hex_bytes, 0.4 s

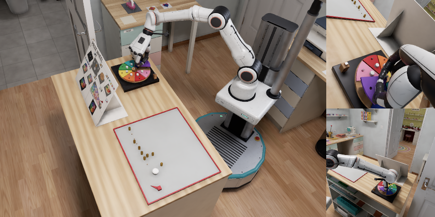R -78 1186 1398, -3 100 -3, -56 -4 -83, 1, tips 24 49 154, 26 79 156, 9 64 89, -15 61 79, -31 59 72. Base. Camera 1267, 4 75 66, 100 -5 0

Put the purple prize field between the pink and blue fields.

7DE7F28727F97FF76BFFF7F57E78127F5816806800800800800800800800800800800800800
